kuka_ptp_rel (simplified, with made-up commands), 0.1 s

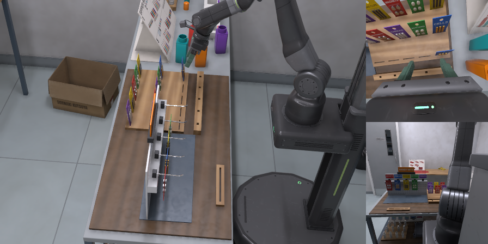R joints 22 38 91 16 35 -32, 541 -224 165, 34 4 -94, -3 -100 -6, 68. Torso joints 502. Base. Camera 491 1485 1375, 3 -73 -68, -100 -7 4

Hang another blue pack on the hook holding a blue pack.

PTP_REL {A1 1.71, A2 0.82, A3 -1.02, A4 0.80, A5 -0.13, A6 -2.89}
